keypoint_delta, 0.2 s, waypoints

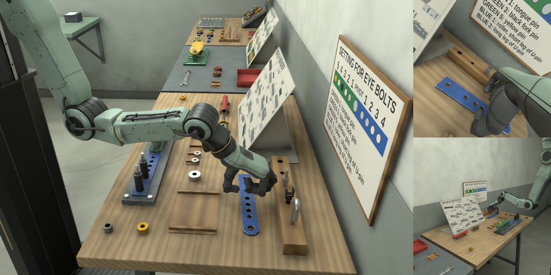R 106 594 715, 0 100 1, 100 0 -2, 29, tips 22 23 129, 22 90 130, 8 52 89, -13 49 79. Base. Camera 626, -1 50 86, 100 1 0

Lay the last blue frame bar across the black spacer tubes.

R499504501498499498507499497t500500500i500499500m500500500r500500500 B500500501
